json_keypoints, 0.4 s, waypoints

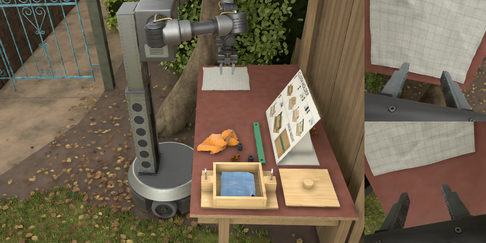R 399 54 939, -1 0 -100, 100 0 -1, 55. L 388 297 930, 0 0 -100, -100 -2 0, 54. Base. Camera 365 -1809 1968, -10 80 -59, 99 9 -5
{"right": {"points": [400.2, 54.9, 1058.5, 361.7, 54.5, 938.8, 437.1, 54.4, 938.2]}, "left": {"points": [387.3, 297.6, 1049.9, 350.5, 296.8, 929.8, 424.7, 298.1, 930.0]}, "base": [0.0, 0.0, 0.000]}

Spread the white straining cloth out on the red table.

{"right": {"points": [396.7, 67.8, 1051.2, 359.0, 67.1, 931.2, 434.4, 68.8, 931.2]}, "left": {"points": [389.0, 278.8, 1045.7, 352.2, 277.7, 925.6, 426.4, 279.6, 925.8]}, "base": [0.1, 0.0, 0.000]}
